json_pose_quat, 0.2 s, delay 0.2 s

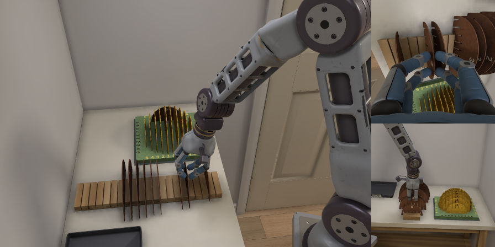R 721 -160 83, 27 10 -96, 90 32 29, 7, tips 18 -12 146, 18 11 146, -18 11 146, -18 -11 146. Base. Camera 566 536 854, 17 -75 -64, -97 -23 0
{"arm": {"position": [0.721, -0.160, 0.083], "rotation": [0.081, 0.570, 0.809, 0.119], "gripper": 0.007, "thumb": [0.018, -0.012, 0.146], "index": [0.018, 0.011, 0.146], "middle": [-0.018, 0.011, 0.146], "ring": [-0.018, -0.011, 0.146]}, "base": [0.000, 0.000, 0.000]}

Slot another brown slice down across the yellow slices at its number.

{"arm": {"position": [0.721, -0.160, 0.082], "gripper": 0.000, "thumb": [0.018, -0.007, 0.146], "index": [0.018, 0.006, 0.146], "middle": [-0.018, 0.007, 0.147], "ring": [-0.018, -0.007, 0.146]}}
